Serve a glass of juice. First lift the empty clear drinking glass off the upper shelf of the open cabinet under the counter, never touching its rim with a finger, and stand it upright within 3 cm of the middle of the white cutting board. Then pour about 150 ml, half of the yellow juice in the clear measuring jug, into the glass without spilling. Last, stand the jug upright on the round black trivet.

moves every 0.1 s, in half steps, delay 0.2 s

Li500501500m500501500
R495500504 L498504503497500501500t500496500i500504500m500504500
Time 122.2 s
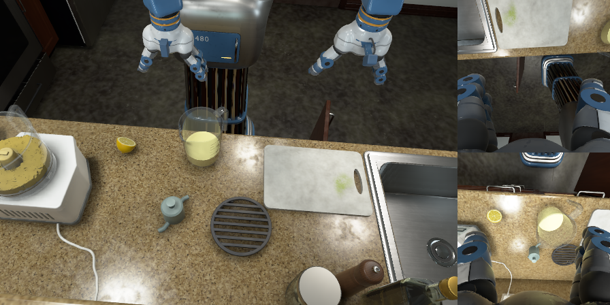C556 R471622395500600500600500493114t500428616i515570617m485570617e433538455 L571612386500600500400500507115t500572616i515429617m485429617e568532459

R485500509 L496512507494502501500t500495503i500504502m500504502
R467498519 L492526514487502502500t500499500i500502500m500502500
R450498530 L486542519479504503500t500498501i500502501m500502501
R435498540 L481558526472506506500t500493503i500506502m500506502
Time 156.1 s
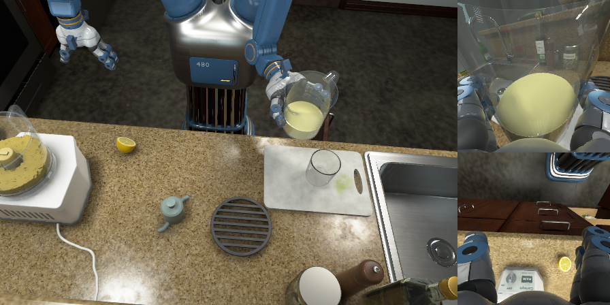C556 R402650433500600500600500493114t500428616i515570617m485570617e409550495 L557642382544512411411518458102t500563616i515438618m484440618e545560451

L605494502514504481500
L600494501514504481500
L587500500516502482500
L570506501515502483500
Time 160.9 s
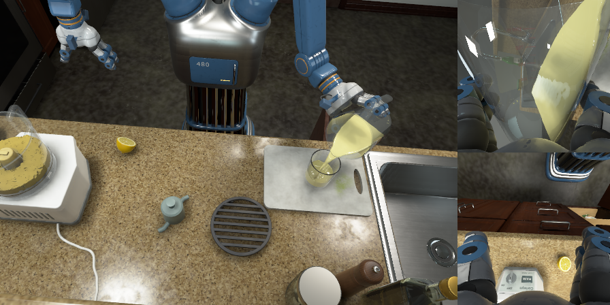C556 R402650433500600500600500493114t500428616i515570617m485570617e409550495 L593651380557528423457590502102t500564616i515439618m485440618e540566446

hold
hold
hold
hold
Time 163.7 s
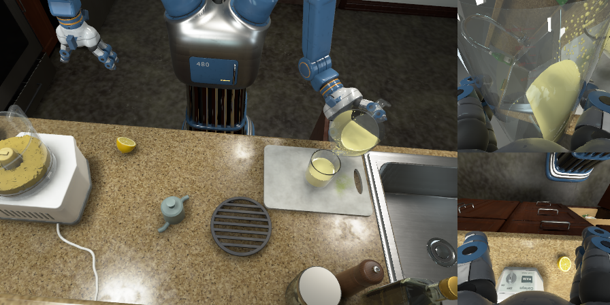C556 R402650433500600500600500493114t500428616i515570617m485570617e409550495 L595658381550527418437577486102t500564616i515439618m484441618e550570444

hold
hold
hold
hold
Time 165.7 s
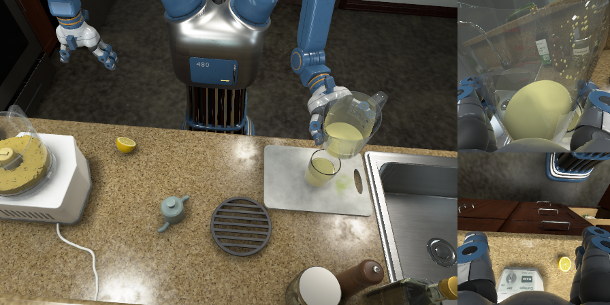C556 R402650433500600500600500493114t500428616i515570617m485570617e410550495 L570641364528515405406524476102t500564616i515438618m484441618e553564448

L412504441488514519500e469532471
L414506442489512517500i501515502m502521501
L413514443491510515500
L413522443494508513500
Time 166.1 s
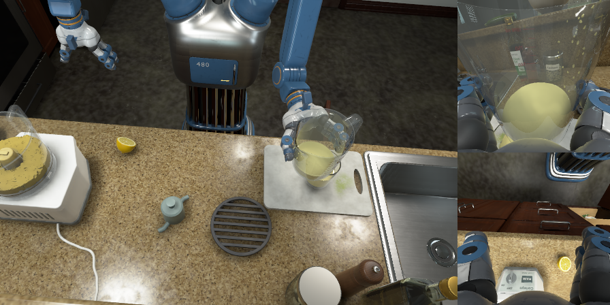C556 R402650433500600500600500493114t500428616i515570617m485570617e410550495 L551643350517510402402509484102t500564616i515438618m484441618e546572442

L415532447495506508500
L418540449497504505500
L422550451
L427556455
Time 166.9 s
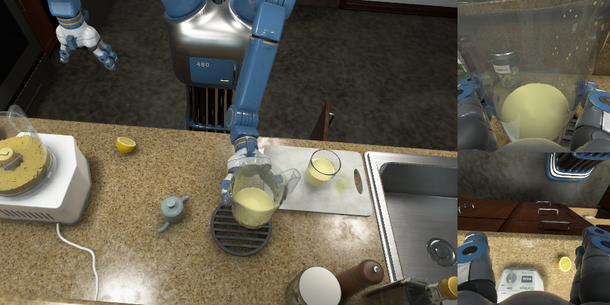C556 R402650433500600500600500493114t500428616i515570617m485570617e410550495 L517661327510506401401499490102t500564616i515438618m484441618e528601430

L498540499
L502528501e489526498
L502512501
L499502502
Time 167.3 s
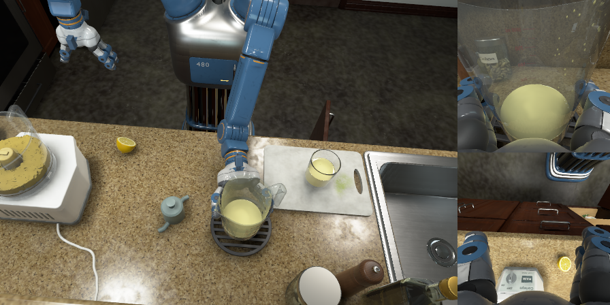C556 R402650433500600500600500493114t500428616i515570617m485570617e410550495 L514671326510506401401500490102t500564616i515438618m484441618e526610429

hold
hold
hold
L499500502
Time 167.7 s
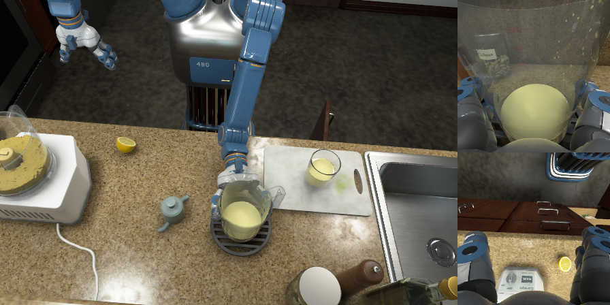C556 R402650433500600500600500493114t500428616i515570617m485570617e409550495 L515672326510506401401500490102t500564616i515438618m484441618e526611429

L499502502
L502504501
L502506501
L501506503
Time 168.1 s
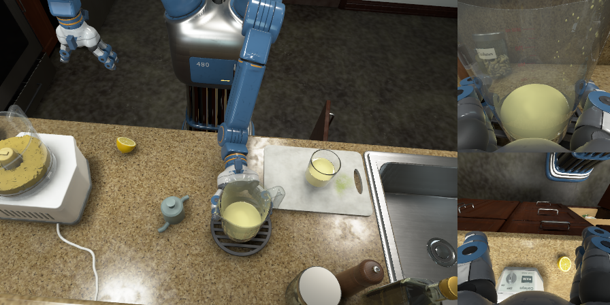C556 R402650433500600500600500493114t500428616i515570617m485570617e409550495 L514673326510506401401500490102t500564616i515438618m484441618e526611429

L499506502
L500508500
L500510500
L500498500500500500500
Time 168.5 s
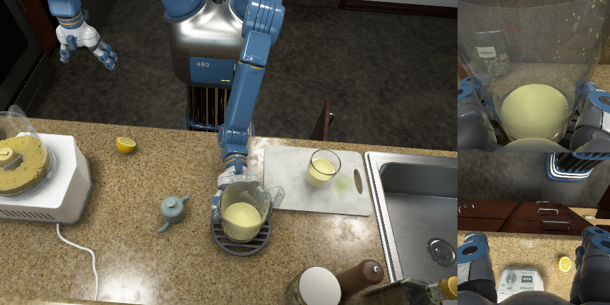C556 R402650433500600500600500493114t500428616i515570617m485570617e409550495 L514674326510506401401500490102t500564616i515438618m485440618e525613428

hold
hold
hold
hold
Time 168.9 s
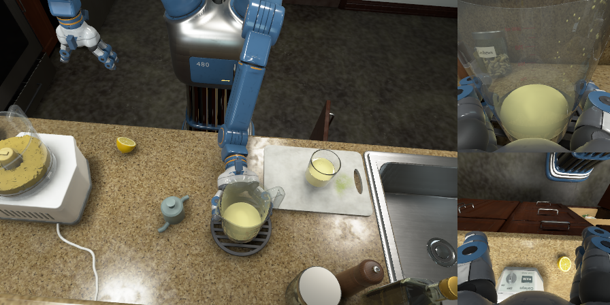C556 R402650433500600500600500493114t500428616i515570617m485570617e409550495 L514674325510505401401499490102t500564616i515438618m485440618e525613428

Li501515502m502522501
L501500503503500499500t500481502i501513502m501520501
Lt500491502i500506501m501509501
Lt500501500i500500501m500499500
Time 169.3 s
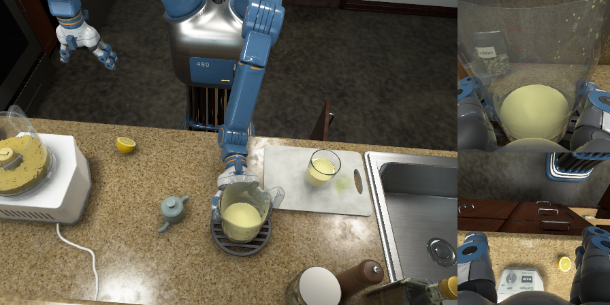C556 R402650433500600500600500493114t500428616i515570617m485570617e409550495 L514674326510506401401499490102t500564616i515438618m485440618e526612428

Li500499500
Lt500501500i500498500m500498500
Lt500502500i500498500m500498500
Lt500503500i500496500m500496500
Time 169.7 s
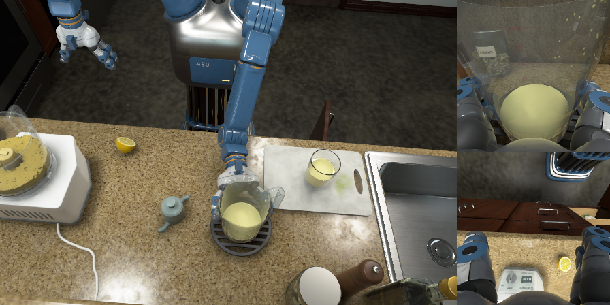C556 R402650433500600500600500493114t500428616i515570617m485570617e409550495 L515674326510506401401500490106t500566616i515436618m485439618e526612428

Lt500508499i500491498m500490498
Lt500511496i500488496m500486496
Li500491496
Lm500493497
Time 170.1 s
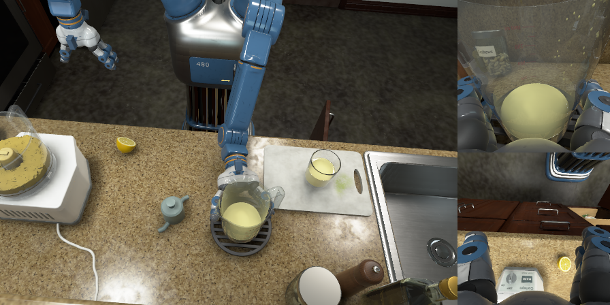C556 R402650433500600500600500493114t500428616i515570617m485570617e409550495 L515674326510507401401500490115t500571615i515430617m485432617e526612428

hold
hold
hold
hold
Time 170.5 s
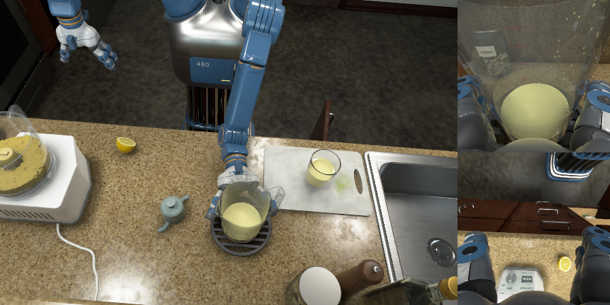C556 R402650433500600500600500493114t500428616i515570617m485570617e409550495 L515674326510507401401500490115t500578612i515423614m485423614e526612428

L496500507
L493498515
L488496528
L481494542
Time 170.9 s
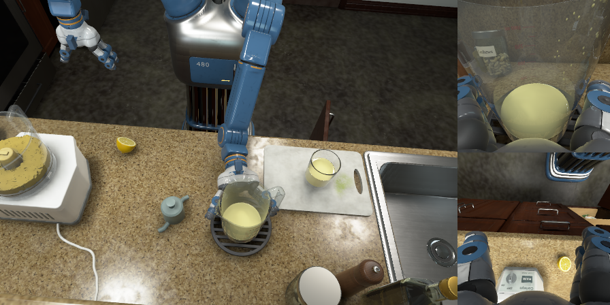C556 R402650433500600500600500493114t500428616i515570617m485570617e409550495 L514674327510507401401500490115t500578612i515423613m485423614e525611429

L477492552
L478490559
L476488561
L480484563
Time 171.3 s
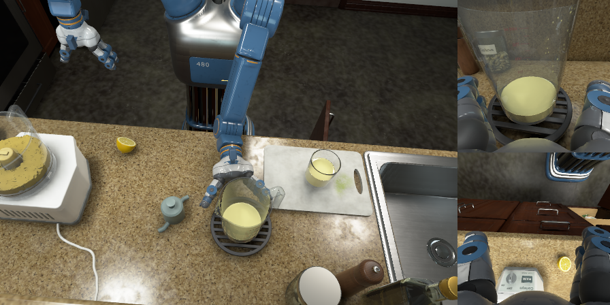C556 R402650433500600500600500493114t500428616i515570617m485570617e409550495 L510673336510507401401500490115t500578612i515423613m485423614e523604430

L482478567
L485470573
L488466573e486450519
L492468566
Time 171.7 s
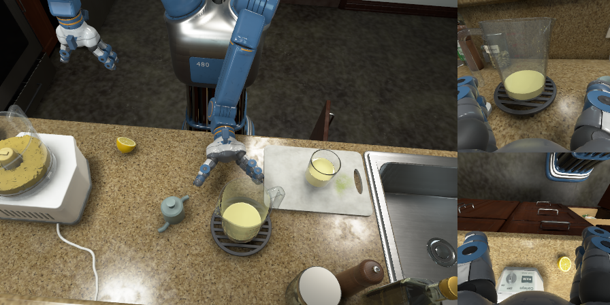C556 R402650433500600500600500493114t500428616i515570617m485570617e409550495 L506669350510507401401500490115t500578612i515423613m485423614e521594433

L494474551
L497482531
L499492516
L501496506
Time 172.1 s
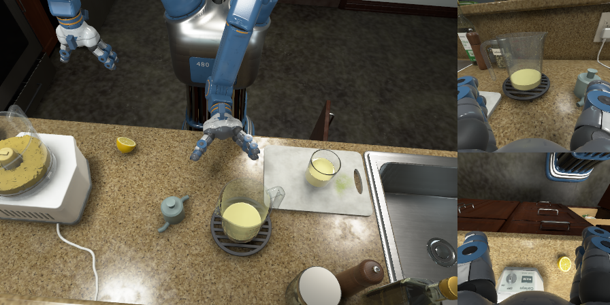C556 R402650433500600500600500493114t500428616i515570617m485570617e410550495 L504663363510507401400500490115t500578612i515423613m485423614e520587436

hold
hold
hold
hold
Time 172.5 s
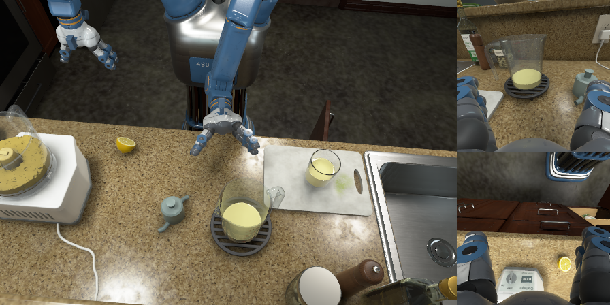C556 R402650433500600500600500493114t500428616i515570617m485570617e410550495 L504662364510507401401500490115t500578612i515423613m485423614e520586436

hold
hold
hold
hold
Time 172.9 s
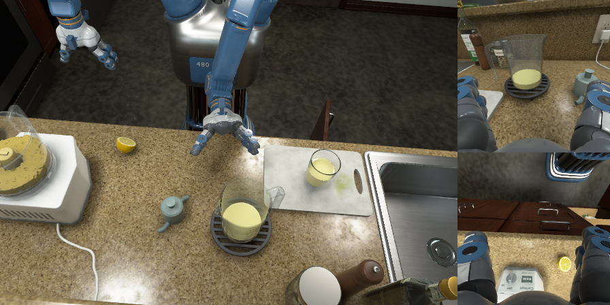C556 R402650433500600500600500493114t500428616i515570617m485570617e410550495 L504662364510507401401500490115t500578612i515423613m485423614e520586436

hold
hold
hold
hold
